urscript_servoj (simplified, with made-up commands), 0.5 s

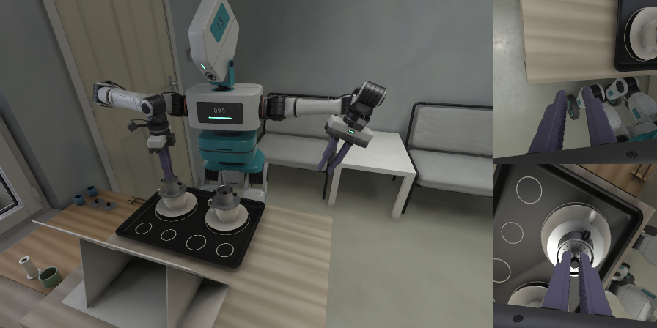R joints 116 35 -100 104 -68 89 -32, 423 -132 946, 0 0 -100, -99 -16 0, 12. L joints 122 77 -99 86 -64 108 17, 401 427 1004, 0 -34 -94, 0 -94 34, 24. Torso joints 263. Base. Camera 1139 301 1438, -85 -16 -50, -17 98 -3
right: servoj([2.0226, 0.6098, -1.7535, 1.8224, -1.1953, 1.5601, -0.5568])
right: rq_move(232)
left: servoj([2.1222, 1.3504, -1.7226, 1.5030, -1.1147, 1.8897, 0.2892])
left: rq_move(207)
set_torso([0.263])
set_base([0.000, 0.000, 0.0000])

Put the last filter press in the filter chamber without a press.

right: servoj([1.9853, 0.6169, -1.8024, 1.8599, -1.2448, 1.4908, -0.5426])
right: rq_move(255)
left: servoj([2.1235, 1.3494, -1.7219, 1.5016, -1.1142, 1.8916, 0.2896])
set_base([0.000, 0.000, 0.0002])
